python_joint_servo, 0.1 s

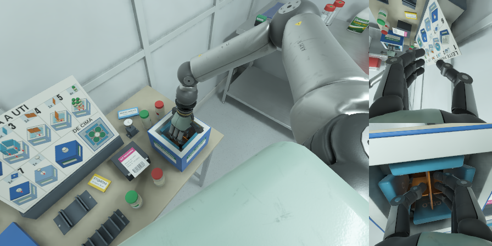R joints 91 45 -125 103 -51 1 38, 463 -239 105, -6 14 -99, -29 95 15, 15, tips 0 -17 145, 23 15 147, 0 15 147, -23 15 146. L joints 88 102 -78 110 -61 33 -32, 460 444 412, 44 -56 -70, 79 62 0, 24, tips 0 21 145, 23 -20 147, 0 -20 147, -23 -20 147. Torso joints 920. Base. Camera 115 -36 786, 48 -30 -82, -53 -85 0
right.servo_j([1.591, 0.793, -2.189, 1.792, -0.894, 0.015, 0.662])
right.gripper.move(0.015)
right.move_thumb(0.000, -0.017, 0.145)
right.move_index(0.023, 0.015, 0.147)
right.move_middle(0.000, 0.015, 0.147)
right.move_ring(-0.023, 0.015, 0.146)
left.servo_j([1.535, 1.784, -1.369, 1.915, -1.070, 0.572, -0.563])
left.gripper.move(0.024)
left.move_thumb(0.000, 0.021, 0.145)
left.move_index(0.023, -0.020, 0.147)
left.move_middle(0.000, -0.020, 0.147)
left.move_ring(-0.023, -0.020, 0.147)
torso.move(0.920)
base.move(0.000, 0.000, 0.000)

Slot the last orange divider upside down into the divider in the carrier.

right.servo_j([1.594, 0.797, -2.188, 1.794, -0.896, 0.018, 0.661])
right.gripper.move(0.016)
right.move_thumb(0.000, -0.018, 0.145)
right.move_middle(0.000, 0.016, 0.147)
left.servo_j([1.535, 1.783, -1.368, 1.916, -1.071, 0.571, -0.562])
left.gripper.move(0.023)
left.move_thumb(0.000, 0.022, 0.145)
left.move_middle(0.000, -0.020, 0.146)
